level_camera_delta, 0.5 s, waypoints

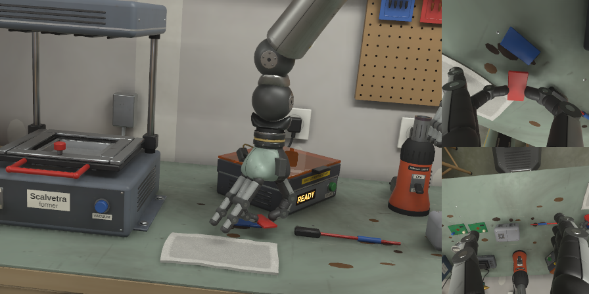R 438 163 841, 0 100 0, -100 0 9, 126, tips 0 -75 145, 23 74 147, 0 74 147, -23 74 147. L 106 377 957, 0 100 -9, 89 4 45, 23, tips 0 23 129, 23 -91 139, 0 -18 131, -23 -91 138. Camera 407, 2 24 97, 100 -7 0

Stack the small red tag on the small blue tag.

R501500500 L489490521499441505486t500497499i500499500m500506498r500500500
